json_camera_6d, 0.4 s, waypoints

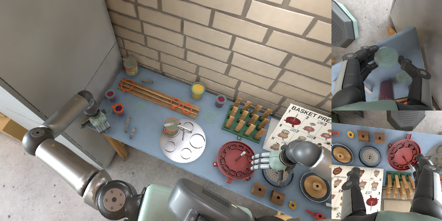R 433 231 1013, 1 42 91, -97 -22 11, 126, tips 0 -75 145, 23 74 147, 0 74 147, -23 74 147. L -349 78 1359, 1 42 91, -57 -74 35, 52, tips 0 34 145, 23 -27 146, 0 -35 147, -23 -27 146. Base. Camera 1291, -1 -41 -91
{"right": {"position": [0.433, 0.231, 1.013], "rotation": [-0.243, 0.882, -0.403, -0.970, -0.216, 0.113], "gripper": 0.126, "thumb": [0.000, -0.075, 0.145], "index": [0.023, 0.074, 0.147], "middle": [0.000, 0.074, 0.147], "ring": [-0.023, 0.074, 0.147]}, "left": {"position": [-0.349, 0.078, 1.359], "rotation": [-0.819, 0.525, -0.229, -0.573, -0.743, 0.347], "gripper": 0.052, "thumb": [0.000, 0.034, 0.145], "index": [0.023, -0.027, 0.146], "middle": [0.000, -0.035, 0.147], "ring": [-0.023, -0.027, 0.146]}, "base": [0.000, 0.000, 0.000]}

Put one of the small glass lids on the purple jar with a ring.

{"right": {"position": [0.433, 0.231, 1.013], "rotation": [-0.243, 0.882, -0.403, -0.970, -0.216, 0.112], "gripper": 0.126, "thumb": [0.000, -0.075, 0.145], "index": [0.023, 0.074, 0.147], "middle": [0.000, 0.074, 0.147], "ring": [-0.023, 0.074, 0.147]}, "left": {"position": [-0.339, 0.048, 1.315], "rotation": [-0.887, 0.425, -0.181, -0.461, -0.805, 0.374], "gripper": 0.038, "thumb": [0.000, 0.018, 0.140], "index": [0.023, -0.021, 0.144], "middle": [0.000, -0.022, 0.145], "ring": [-0.023, -0.020, 0.145]}, "base": [0.000, 0.000, 0.000]}
